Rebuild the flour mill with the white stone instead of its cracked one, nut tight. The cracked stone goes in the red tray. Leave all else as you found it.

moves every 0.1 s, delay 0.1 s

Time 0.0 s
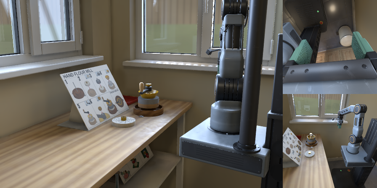C513 R607558634500600500555500583094e589481555

hold
B501500498
B502500491
B504500481
B506500471
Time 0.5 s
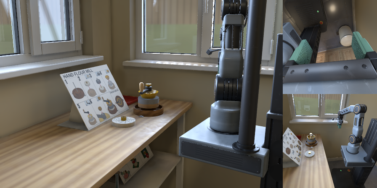C513 R609558634500600500557500582094e589481556

B508500463
R500500500 B509500454
R501500500 B511499446
B513499439
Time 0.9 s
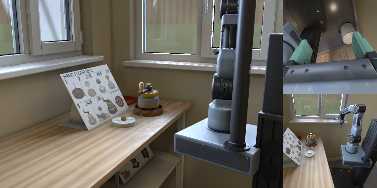C513 R619558634500600500567500574094e589481559

B515499434
R500500500 B516499429
B517499424
B517499420
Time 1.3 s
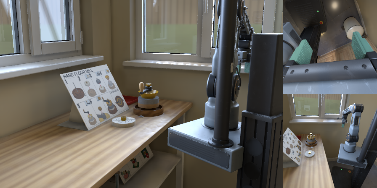C513 R633558632500600500581500559094e589481565

B518499416
B519498415
B519498415
B518498416
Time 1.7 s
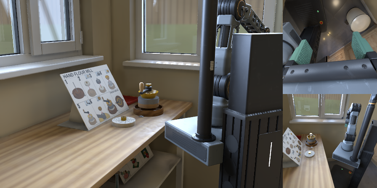C513 R650558626500600500593500538094e591481572

B518498417
B518498420
B517499425
B515499429
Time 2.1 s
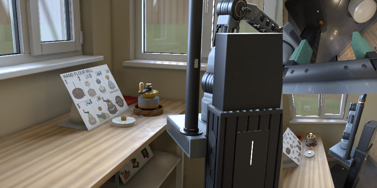C513 R664558617500600500599500515094e594481577

B514499434
B513499439
B512499447
B510499455
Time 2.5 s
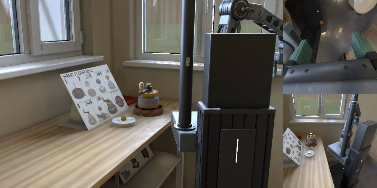C513 R674558607500600500600500497094e598481581

B508499464
B506499473
B504499482
R500500501 B502499491
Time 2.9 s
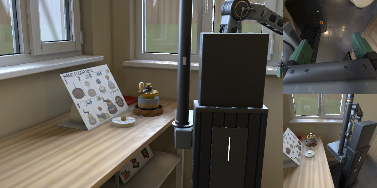C513 R677558602500600500599500488094e599481583

hold
hold
R491500503500504500460 B500500500
R481500507500509500460
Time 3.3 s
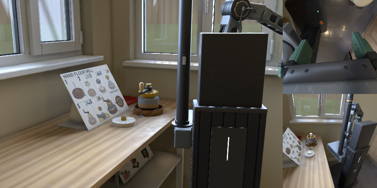C513 R676558602500600500599500486094e598481583

R471499511500514500460
R466500514500516500500
R460500516500518501460
R456500517500519501465
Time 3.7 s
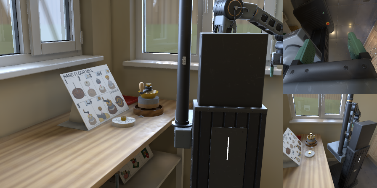C513 R663558608500600500593499464068e588480580

R452500519500520500500
R450500520500519500500
R448500520500518501500
R447499520501516501500
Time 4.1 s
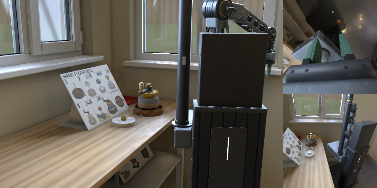C513 R642558616501600499580499440042e575481572

R446499521501514501500
R446500521500513501500
R447500521500511501500
R447500522501509501500
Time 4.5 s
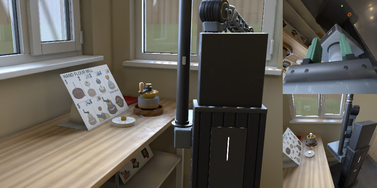C513 R620558625501600499567499426042e573484559

R446500522501508501500
R446500521500508501500
R446500521500509501500
R446500522500509501500
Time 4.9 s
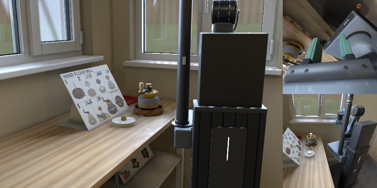C513 R598558634501600500557499418042e583484555

R446499522500511501500
R446499522500512501500
R445500522501514501500
R446500522501516501500
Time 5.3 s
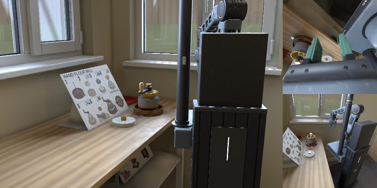C513 R575558644501600500542499409042e590481565

R448500521500518501500
R449500521500520501500
R452500520501520501500
R455500519501520501500
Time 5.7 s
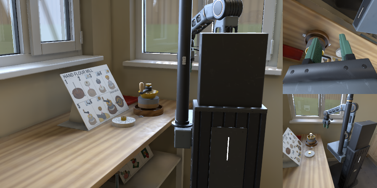C513 R554558652501600500516500401042e587480579

R457500517500519501500
R458500517500519501500
R460500517500520501500
R461500516500520501500
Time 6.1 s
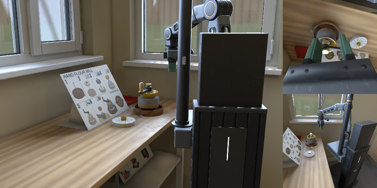C513 R537558659500600500487500401042e580481591

R462500515500520500500
R463500515501520500500
R464501515501519501500
R466504514500519501500
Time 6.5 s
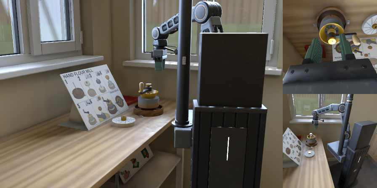C513 R522558665500600500460500409042e571484601

R468514513500518500500
R472524512500516500500
R483528507500510500500
R494524503
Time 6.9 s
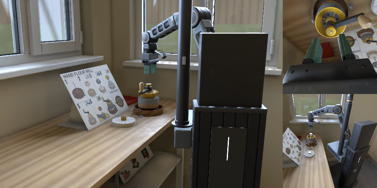C513 R511566670501600499440500420042e562490609

R500514500
R500505500501500501500
hold
hold
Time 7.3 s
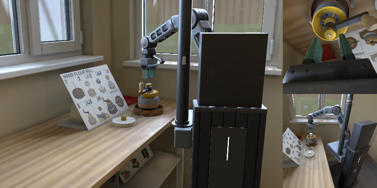C513 R510570670500600500440500420042e562490609

R499508502
R498517503
R499521502
R499520501
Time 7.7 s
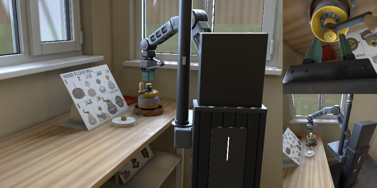C513 R510576671500600500440500420042e560492611

R500517500
R500515500
R500509500
hold
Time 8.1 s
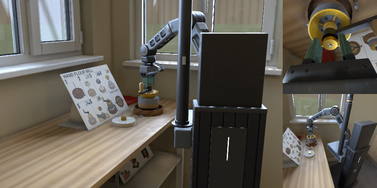C513 R510582671500600500440500420042e558493613

hold
R500500500500500500476
hold
hold
hold
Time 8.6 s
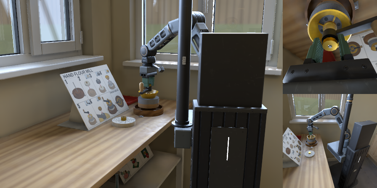C513 R510582671500600500440500420031e558493613

hold
hold
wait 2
R501499500500477500500
R501499500500454500500
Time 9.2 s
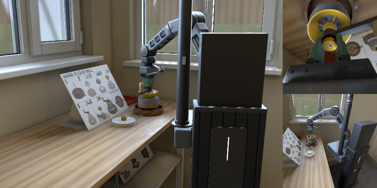C513 R510582671500600500449500414030e558493613

R501499500500443500500
R501499501500442500500
R501499501500442500500
R501499501500442500500
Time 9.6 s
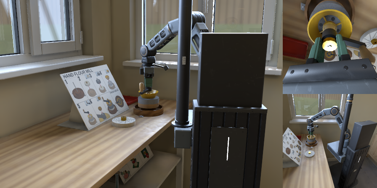C513 R509582671500600500529500404030e558493613

R501499501500442500500
R501499501500442500500
R501499502500442500500
R501499502500442500500
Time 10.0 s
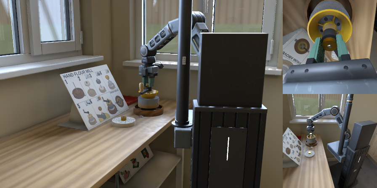C513 R510582670500600500590500457030e558493613

R500499502500442500500
R500499502500442500500
R500499502500443500500
R500499502500442501500
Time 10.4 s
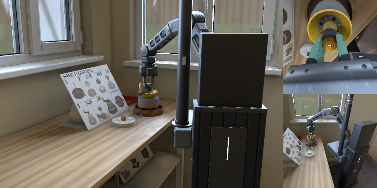C513 R510582670500600500593500537030e558493613

R500499502500442501500
R500499502500442501500
R499499502500442501500
R499499502500443501500
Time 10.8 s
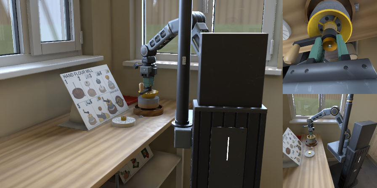C513 R510581671500600500535500594030e559493613

R499499501500442500500
R499499501500442500500
R499499501500442501500
R499499501500442501500
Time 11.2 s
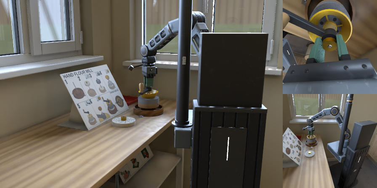C513 R510581671500600500454500589030e559493613

R499499501500442500500
R500499501500442500500
R500499501500443501500
R500499500500443501500
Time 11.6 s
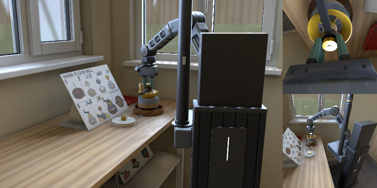C513 R510581671500600500404500526030e558493613

R500499500500442501500
R500499500500446501510
R500499500500465501509
hold
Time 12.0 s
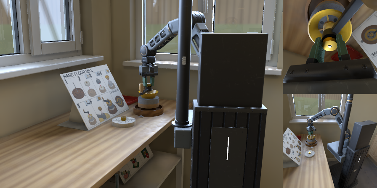C513 R510581671500600500410500457030e558493613

hold
hold
R500501500500500500500
hold
hold
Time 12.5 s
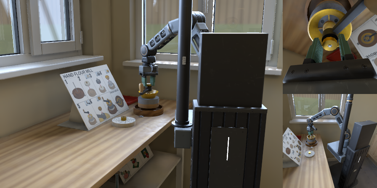C513 R510581671500600500410500455039e559493613

hold
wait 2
R500499500500523500500
R500499500500547500500
R500500500500557500500
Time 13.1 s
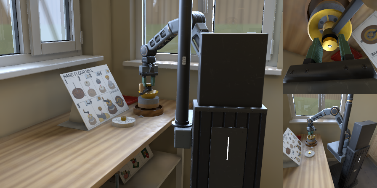C513 R510581671500600500401500486039e559493613

R501500500500558499500
R501500500500558499500
R500500500500558500500
R500500500500557500500
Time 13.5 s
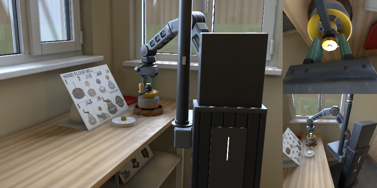C513 R510581671500600500423500564039e559493613

R500500500500558500500
R500500500500558500500
R500500500500558500500
R500500500500558500500
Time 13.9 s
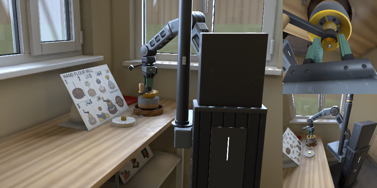C513 R510581671500600500496500600039e559493613

R500500500500557500500
R500500500500557500500
R500499500500558500500
R500499500500558500500
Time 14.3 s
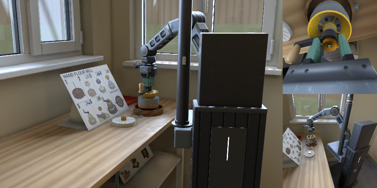C513 R510581671500600500572500570039e559493613

R500500499500558500500
R500500500499558500500
R500500500499557500500
R500500500500558500500
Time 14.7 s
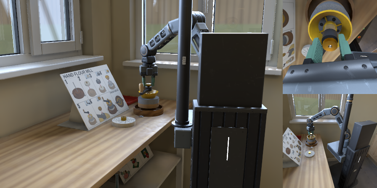C513 R510581671500600500600500494039e559493613

R500500500500558500500
R500500500500558500500
R501500500500558500500
R501500500500557499500
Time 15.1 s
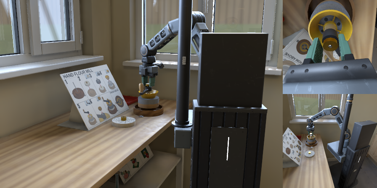C513 R510581671500600500562500421039e559493613

R500499500500557500500
R500500500500558500500
R500500500500554500500
R500500500500534500500
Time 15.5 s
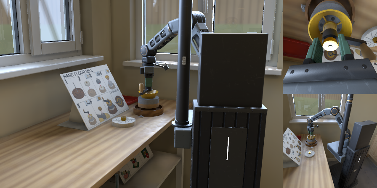C513 R510581671500600500485500401039e559493613

R500500500500513500500
hold
R500500500500500500479
hold
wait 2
